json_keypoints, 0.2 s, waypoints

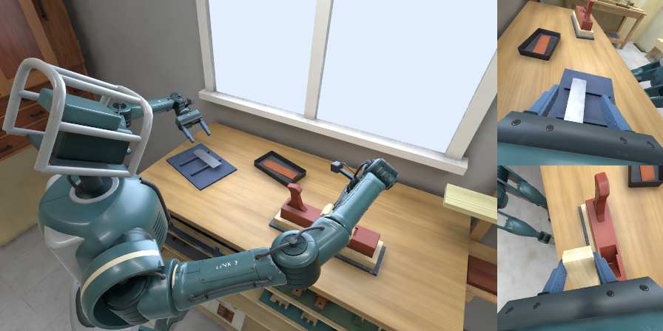R 581 -186 202, -20 37 -91, 87 49 0, 47. L 431 504 123, 20 -83 -52, -97 -24 0, 76. Base. Camera 112 -588 844, 36 70 -62, 88 -47 -1
{"right": {"points": [605.2, -229.7, 311.0, 551.4, -202.2, 202.0, 609.9, -169.3, 202.2]}, "left": {"points": [406.7, 603.9, 185.9, 384.0, 493.0, 123.4, 477.7, 515.8, 123.4]}, "base": [0.0, 0.0, 0.000]}

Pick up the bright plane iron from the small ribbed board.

{"right": {"points": [605.4, -230.7, 310.9, 555.9, -200.5, 202.0, 605.7, -172.6, 202.1]}, "left": {"points": [406.9, 603.2, 186.3, 384.1, 492.3, 123.8, 477.9, 515.0, 123.7]}, "base": [-9.9, 16.5, 0.000]}
